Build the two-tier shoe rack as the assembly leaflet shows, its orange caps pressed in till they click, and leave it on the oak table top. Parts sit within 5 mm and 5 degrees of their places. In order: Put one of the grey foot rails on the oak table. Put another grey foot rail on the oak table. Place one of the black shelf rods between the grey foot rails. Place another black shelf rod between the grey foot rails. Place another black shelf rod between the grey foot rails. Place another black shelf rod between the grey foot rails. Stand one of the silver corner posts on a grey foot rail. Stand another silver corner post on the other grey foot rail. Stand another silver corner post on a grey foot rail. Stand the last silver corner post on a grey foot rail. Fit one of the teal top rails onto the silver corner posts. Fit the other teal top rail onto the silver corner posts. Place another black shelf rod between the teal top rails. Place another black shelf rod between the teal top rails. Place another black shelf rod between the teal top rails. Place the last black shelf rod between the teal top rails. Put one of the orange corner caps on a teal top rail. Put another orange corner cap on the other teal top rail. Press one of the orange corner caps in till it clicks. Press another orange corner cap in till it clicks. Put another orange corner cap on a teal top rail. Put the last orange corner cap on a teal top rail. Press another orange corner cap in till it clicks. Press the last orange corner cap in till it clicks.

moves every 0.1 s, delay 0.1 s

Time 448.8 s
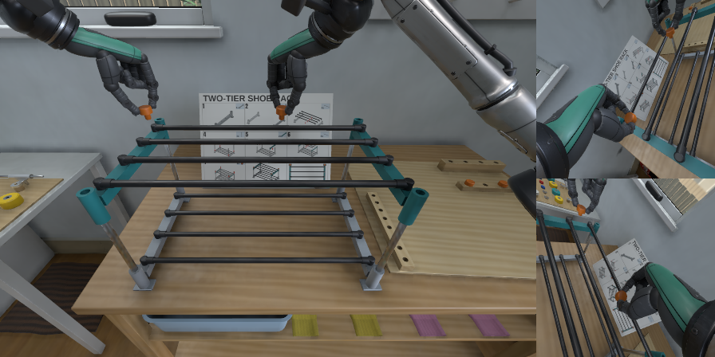C537 R508537358494600508437490577008t515531624i515563625m507545562r490543556l478541551e581537290 L440536359508599509435512425010t515471624i515438626m507455563r490457557l478458552e397545279 E500527

B500511500
B500506500
R502500500
hold
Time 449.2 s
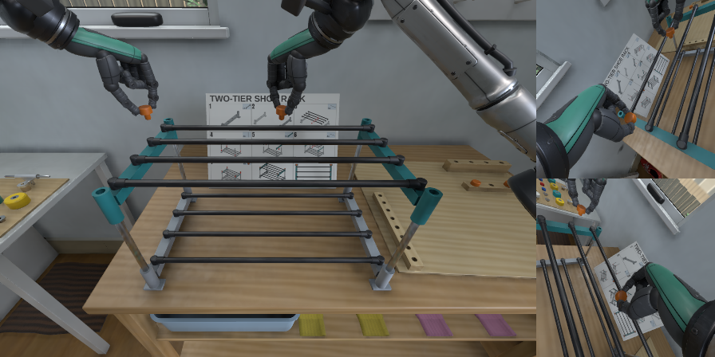C537 R508537358494600508437490577008t515531624i515563625m507545562r490543556l478541551e581537290 L440536359508599509435512425010t514471624i515438626m507455564r490457557l478458552e397545279 E500527

hold
hold
hold
hold
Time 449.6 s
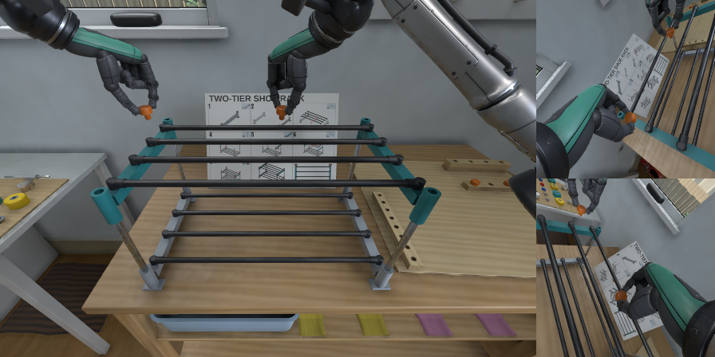C536 R508537358494599508437490577008t515531624i515563625m507545562r490543556l478541551e581537291 L440536359508599509435512425010t514471624i515438626m507455564r490457557l478458552e397545279 E500527

hold
hold
R514501505 L500503514
R528502511499500500500 L499507529499500500500
R542504517 L500511542498500500500i502509497
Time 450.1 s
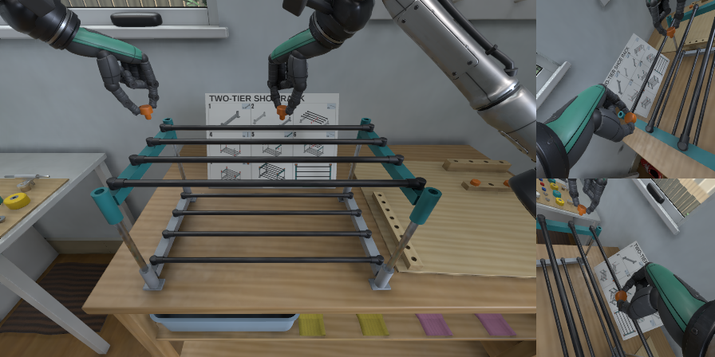C536 R510537359494599508437490577008t515531624i515563625m507545562r490543556l478541551e582537290 L440536361508599509435512425010t514471624i515438626m507455564r490457557l478458552e398545280 E500527

R548505520498500499500 L501512546498500501500t501490498i502511497m500500499
R551505521 L500513536t501488497i502512496r500500499l501500499
R551504520499500499500 L500512521t502486496i502514495
R551504520499500499500 L499507509t502484496i502515495
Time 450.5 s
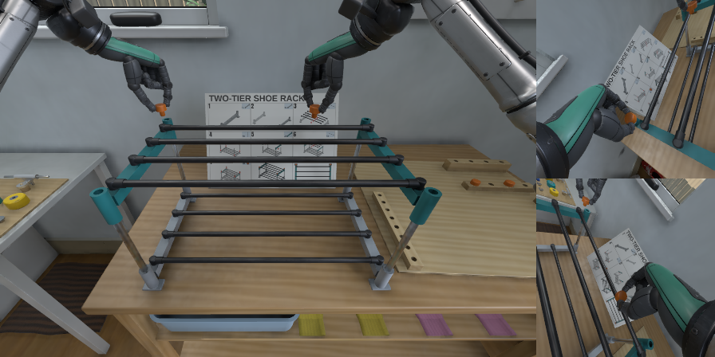C537 R529539366494600505437492577008t515531624i515563625m507545562r490543556l478541551e587538287 L440541377508600505434509425009t514471624i516438625m507455563r490457557l478458551e409539288 E500527

R550504520499500498500 Lt502486496i502513496
R549504520499500498500 Lt501491498i501508498
R546505518499500499500 L500500500t501492498i501507498
R534507513
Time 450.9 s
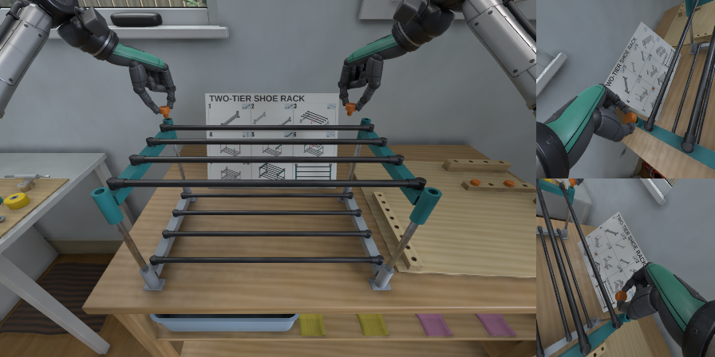C536 R550541374496600504437495577008t515531624i515563625m507545562r490543556l478541551e589536287 L440543380508600506434510425009t514471624i516438625m507455563r490457556l478458551e411539289 E500527

R520508508 Lm500500501l500500501
R508506503500500499500
R502502501
hold
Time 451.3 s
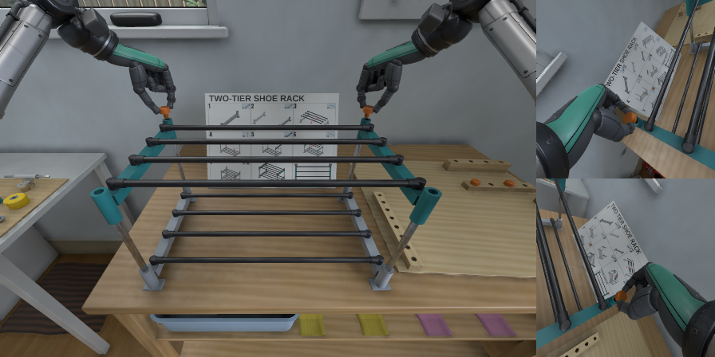C537 R561544378496600503436496577008t515531624i515563625m507545562r490543556l478541551e589535287 L440543380508600506435510425009t514471624i516438626m507455563r490457556l478458551e411539289 E500527

R500499500
hold
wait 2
R500502499 L500501500499500500500
R500505499 L500502500498500500500
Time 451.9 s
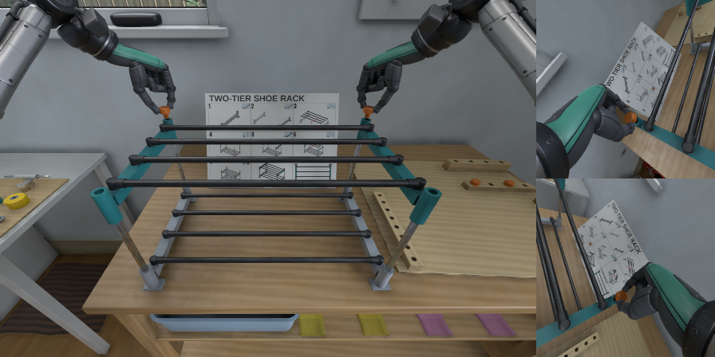C537 R561544378497600503437496577008t515531624i515563625m507545562r490543556l478541551e589535287 L440543380508600506435510425009t514471624i516438626m507455564r490457556l478458551e411539289 E500527

R500506500 L501503500
R500505500e503499500 L501503500
R500503500 L500504500
L500504500
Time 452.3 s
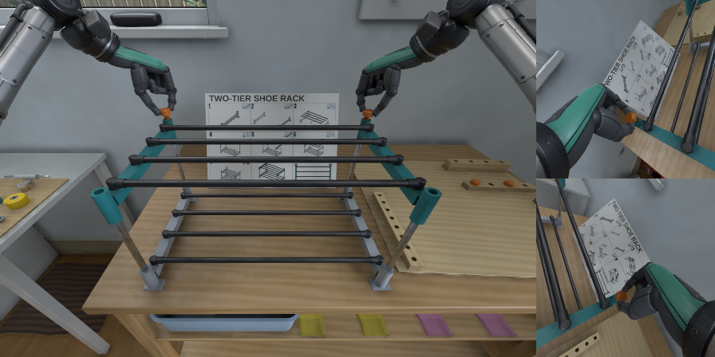C537 R561546378497600503437496577008t515531624i515563625m507545562r490543556l478541551e590536286 L440545380508600504434508425009t514471624i516438626m507455564r490457556l478458551e412539289 E500527

hold
hold
hold
hold
hold
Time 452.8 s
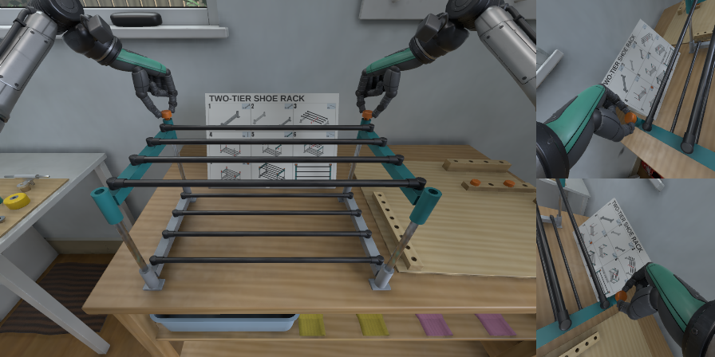C537 R561547378497600503437496577008t515531624i515563625m507545562r490543556l478541551e590536286 L440546380508600504435508425009t514471624i516438626m507455564r490457556l478458551e411539289 E500527

R500502499t500508498i501491498 L499502499500500499500t501496499i500504499
R500505499t499500500i500499500 L499505499t500501500i500501500
Rt500499500i500501500 L499505500500500499500i500499500
Rt500499500i500501500 Lt500501500i500498500
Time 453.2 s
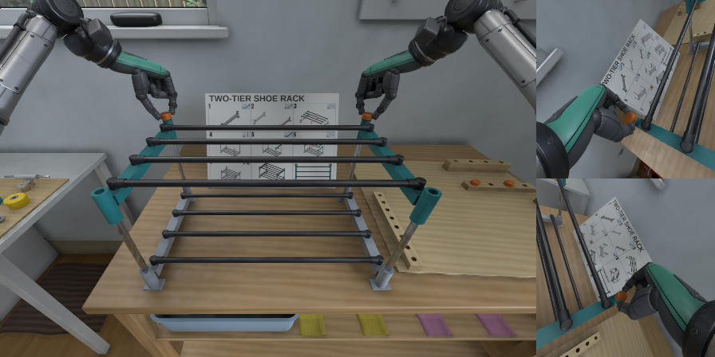C536 R561548378497600503437496577010t514530624i515564625m507545562r490543556l478541551e591537286 L440547380508600504435509425011t514473624i515437626m507455564r490457556l478458551e411540289 E500527

Rt501498500i500502500 Lt500502500i500498500
Rt500498500i500502500 Lt500503500i500497500
Rt500497500i500503500 L500499499t500504500i500495500m500500502r500500503l500501501
Rt500497500m500499504r500499502l500500502 Lt501502500m500499504r500501504l501503503
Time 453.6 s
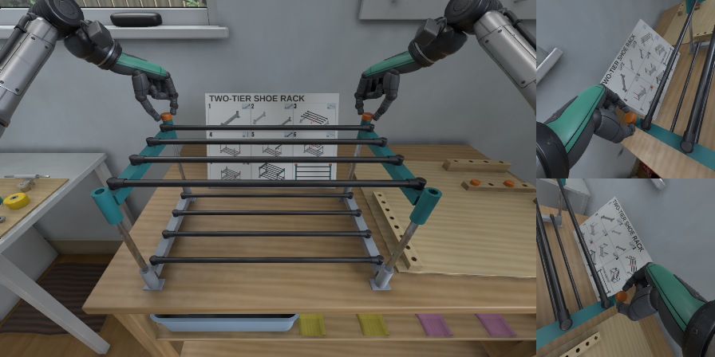C536 R561548378497600503437496577014t514527624i515567625m507545562r490543556l478541551e591537286 L440547380509600504435509425016t514475624i515433626m507455564r490458557l478459552e411541289 E500527

R500498500m500499506r500498506l500499503 L500498499m500500506r500503504l501502505
R501491499t501499500i500501500m500500506r500500505l501498506 L500491498m499500506r500502505l500500504
R501485498t501503500i500497500m500499508r500499507l501498507 L500484497t500497500i500504500m499502507r500501506l500500505
R501487498t501509500i501491500 L500487497t500491500i500510500
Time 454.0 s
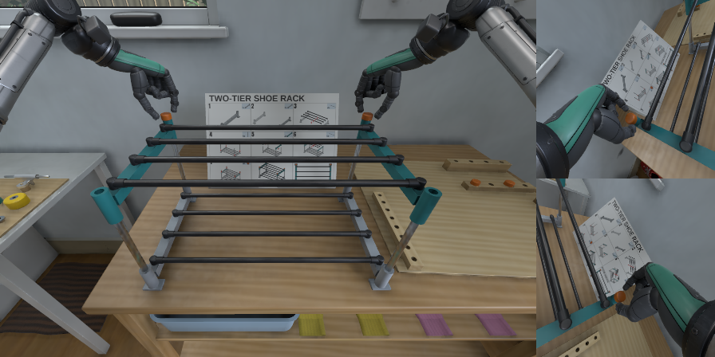C537 R561546378497600503437496577017t515525624i515569625m507544569r490541562l479539556e591536286 L440545380509600504435509425018t515476624i515430626m506455571r490460562l478461557e411540289 E500527

Rt500502500i500498500 L500494498t500497500i500504499
R500501500t501508498i501493498m499500500r500500499l500500499 L500500499t501492499i501508498m500500499r500499500l501500500
R499503500t500503500i500495500m500500501r500500501l500501500 L500503500t500497500i500505500m500499500r500500501l501500500
R500504500i500497500r500500501l500500501 L500504500t500497500i500502501
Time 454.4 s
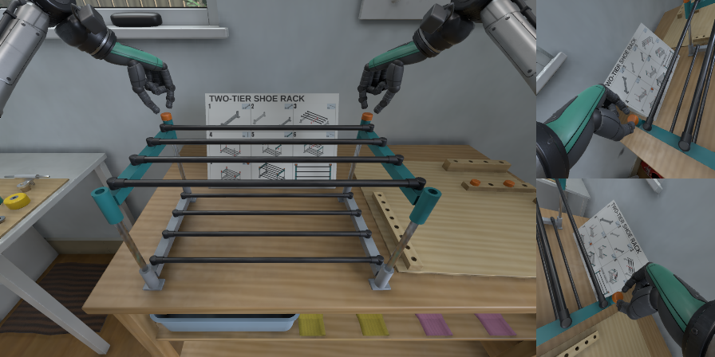C537 R561544378497600503437496577003t516534623i516560625m506543574r490540565l479539559e590535286 L440543379509600504435509425004t516468624i516441625m506457574r490460566l479461559e411539289 E500527

R500504500t499501501i500498501m500500501l500500501 L500504500t500498501i500501501
R501508500i500498500 L499508500t500498499i501503499
R501512501t500508498i501491498m500500498r500500498l501500498 L499513501t500491497i501511496m500500498r500499498l500500499
R501515501t500502499i500498499m500501500r500499500l501500500 L499515501t500498499i500502499m500501500r500500499l499500500
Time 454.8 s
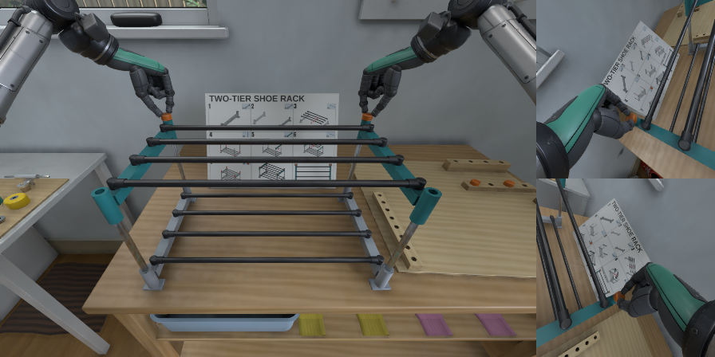C536 R561546378496600503437495577002t515534624i516558625m506543574r490540566l478539560e591536286 L440545380509599505435510425002t516466624i516442625m506456574r490460566l479461559e411540289 E500527

R502520502t501506498i501494498m500500499r500500499l500500499 L498519502t500493498i501507498m500500499r500500499l500500499
R502520503t501509497i502491497m500500497r500500497l500500498 L498520504m500500498r500500498l500499498
R502519505t501510497i502489496 Lm500500497r500500497
Rt501511497i502488496m500500497r500500497l501501497 Lm500500497l500499498
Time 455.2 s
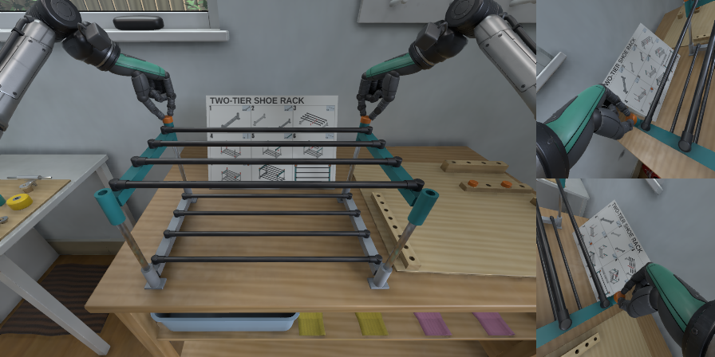C536 R561548379496600506437493577000t515536624i516558625m506544572r490540564l479539558e591538288 L440546381510599507435512425001t516465623i516443625m506456572r490460564l479460558e410542290 E500527

Rt501512497i502487496m500500497r500500497
Rt501513496i502486495m500500497l501501498 Lt500494499m500500498r500499499
Rt501514496i502485495m500500497r500500497l500500498
Rt502515495i503484494m500500497r500501497l500500498
hold
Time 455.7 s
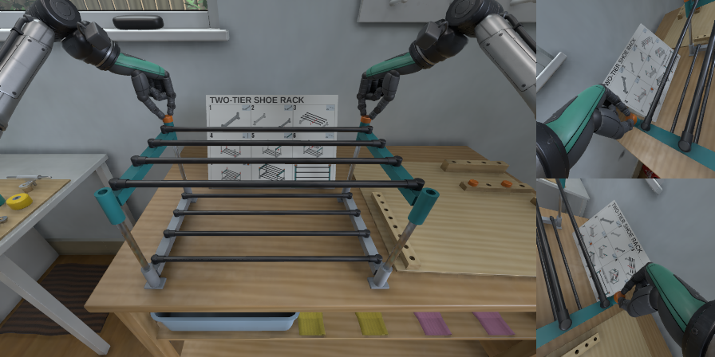C536 R561547379495600506436493577000t515536624i516558625m507544567r490540559l479540554e591538288 L440546381510599508435512425001t516465624i516442625m506456569r490459562l478460556e410542290 E500527

R502517505m500500498l500500498 L498518505i501507498r500500499l501500499
R501507505t501508497i502490496m500500501r500500501l500500501 L499508505496500502500t500499499i501502499m500500501r500500501l501501500
R500495504496501498500t500495500i500504500m500500502r500500502l500499504 L500496504495500502500t500507500i500493500m500501503r500500502l500501502
R499484501t500486500i499513500m500500507r500499506 L501485501496499502500t499513500i499487500m500501504l500501503
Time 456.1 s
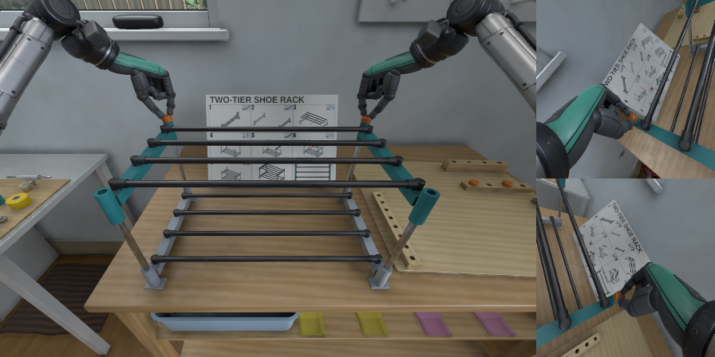C536 R561547379496600505437494577000t516537624i517558625m507544566r490541558l478540553e591538287 L440546380510599506434511425001t516465624i516442625m506456570r490459562l479460556e410541290 E500527

R498476491498500499500t499483501i498516501l500500502 L503475492498499501500t499513501i498486501r499500502
R495478473500500500500t500489501i499510501m500500505r500500504l501500502 L507477473500500501500i499492500m500500502r499500502l500500502e486499492
R493487458502500501500r500500502 L509487458501500501500t500503500r500500502
R493496451502500502500r500500502l500500502e538519474 L511496451502500501500
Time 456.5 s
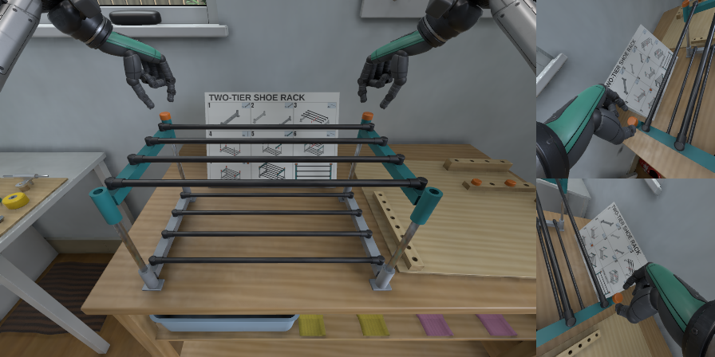C537 R560539374497600502437497578021t515522624i515572626m507544573r490540564l478539557e592534285 L441538375508600503435507424020t515478624i515429625m506457574r490459565l479461559e410537288 E500527

R493499452502500502500l500500502e535515473 L511499452r500501501
R494500460t500501500 L510499460501500501500
R495500470500500501500 L507499471
R496500484 L504500484
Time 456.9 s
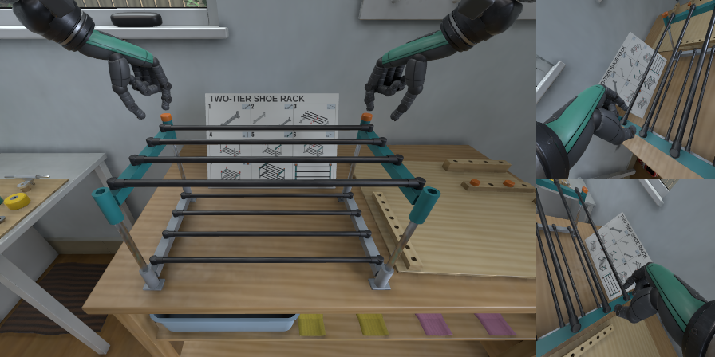C536 R557538355496600506437493578022t515521625i515572626m507544574r490540566l479539559e606541275 L445537356506600506435508424021t515478624i515428625m506457574r490460566l478461560e398545280 E500527

R498500494
L500501500
hold
hold
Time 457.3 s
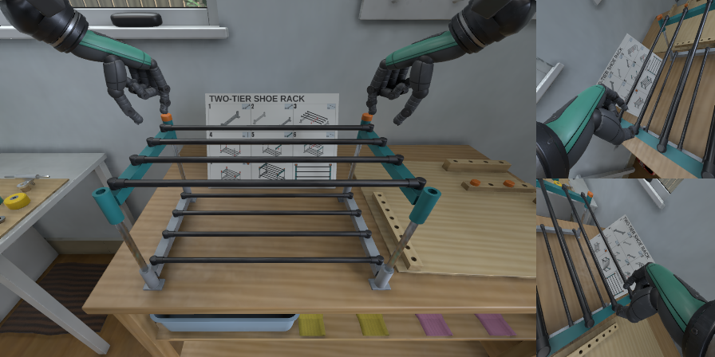C536 R556538351495600505437493578021t515522624i515572626m507544574r490540566l479539560e608542273 L446537352506600506435508424021t515478624i515428625m506457574r490460566l478461560e396546278 E500527

hold
R500500500 B500499500
B500495500
B500489500
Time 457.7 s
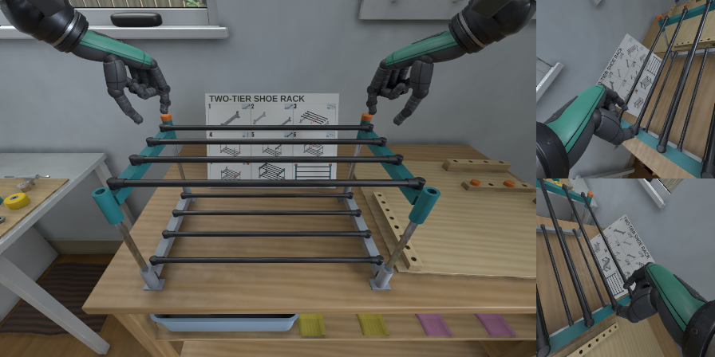C536 R556538351495600505437493578021t515522624i515572626m507544574r490540566l479539560e608542273 L446537352506600506435508425021t515478624i515428625m506457574r490460566l478461560e396546278 E500527

B500483500
B501478500
B501472500
B501467500
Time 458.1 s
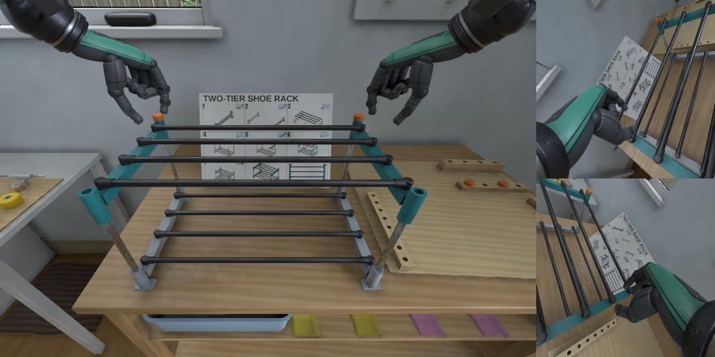C536 R556538351495600505437493578021t515522624i515572626m507544574r490540566l479539560e608542273 L446537352506600506435508425021t515478624i515428625m506457574r490460566l478461560e397546278 E500527

B500462500
B501458500
B501453500
B501449500
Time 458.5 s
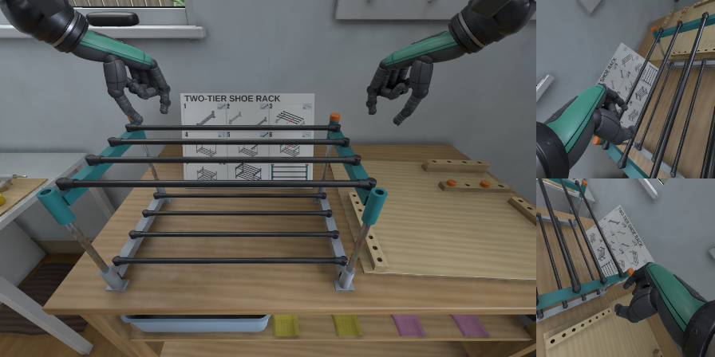C536 R556538351495600505437493578021t515522624i515572626m507544574r490540566l479539560e608542273 L446537352506600506435508425021t515478624i515428625m506457574r490460566l478461560e397546278 E500527

B501445500
B501441501
B501438501
B501436500
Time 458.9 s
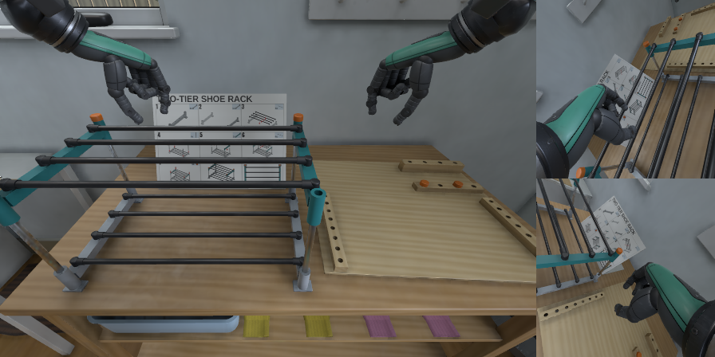C536 R556538351495600505437493578021t515522624i515572626m507544574r490540566l479539560e608542273 L446537352506600506435508425021t515478624i515428625m506457574r490460566l478461560e397546278 E500527

B501434500
B501432500
B502430500
B502429500
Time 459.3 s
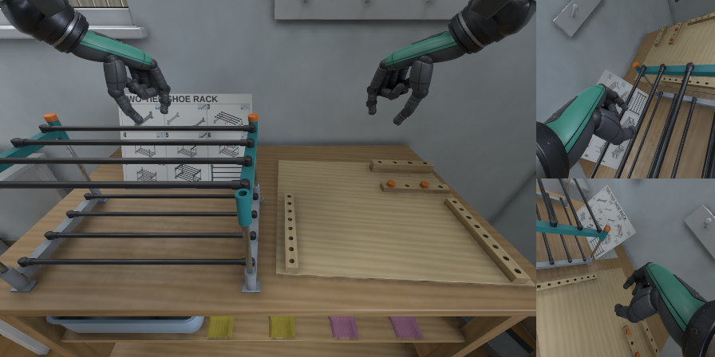C536 R556538351495600505437493578021t515522624i515572626m507544574r490540566l479539560e608542273 L446537352506600506435508425021t515478624i515428625m506457574r490460566l478461560e396546278 E500527

B502429500
B501430500
B501431500
B501432500
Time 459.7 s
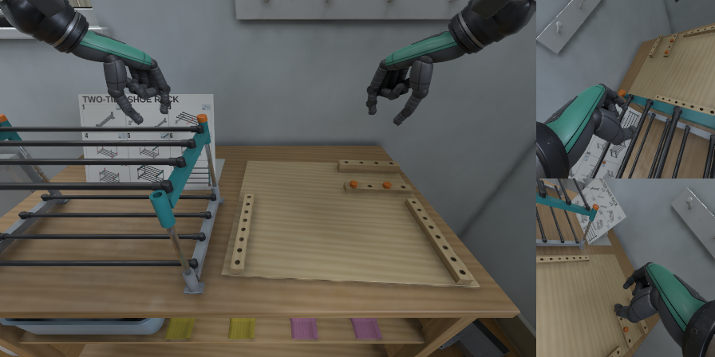C537 R556538351495600505437493578021t515522624i515572626m507544574r490540566l479539560e607542273 L446537352506600505435508425021t515478624i515428625m506457574r490460566l478461560e396546278 E500527

B501433500
B501435500
B501438501
B502441500
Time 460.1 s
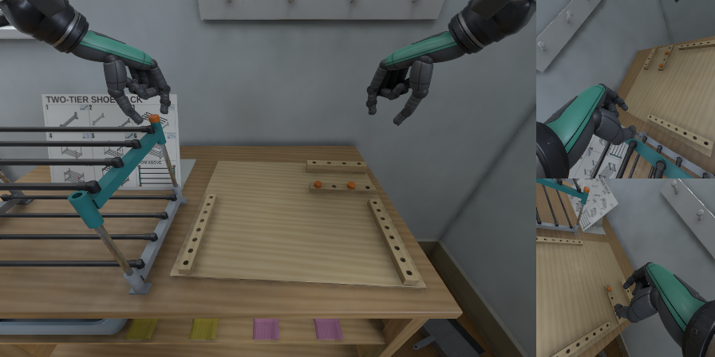C536 R556538351495600505437493578021t515522624i515572626m507544574r490540566l479539560e607542273 L446537352506600506435508425021t515478624i515428625m506457574r490460566l478461560e396546278 E500527

B501444500
B501448500
B501452501
B501456500
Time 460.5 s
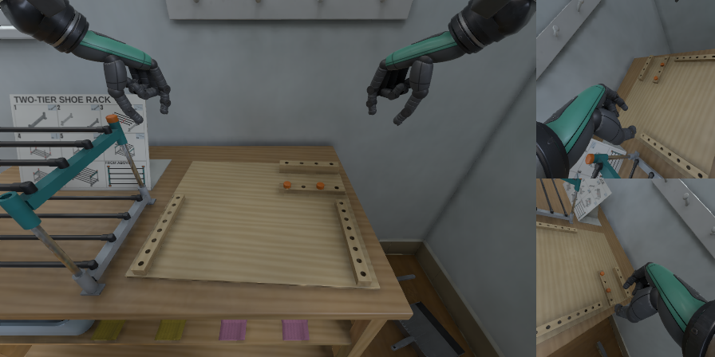C536 R556538351495600505437493578021t515522624i515572626m507544574r490540566l479539560e609542273 L446537352506600506435508425021t515478624i515428625m506457574r490460566l478461560e398546278 E500527

B501461500
B501466500
B501472500
B500477500
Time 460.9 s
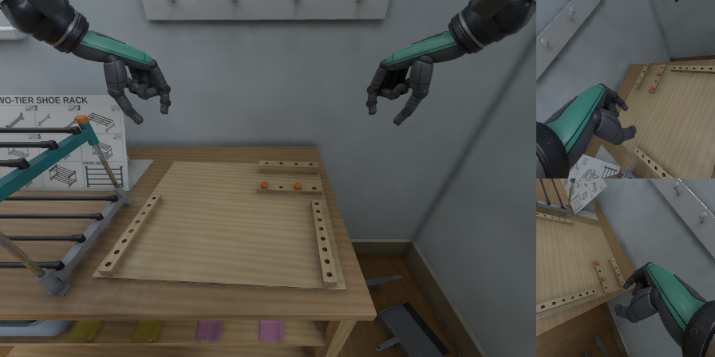C536 R556538351495600505437493578021t515522624i515572626m507544574r490540566l479539560e607542273 L446537352506600506435508425021t515478624i515428625m506457574r490460566l478461560e396546278 E500527

B500483500
B500488500
B500494500
hold
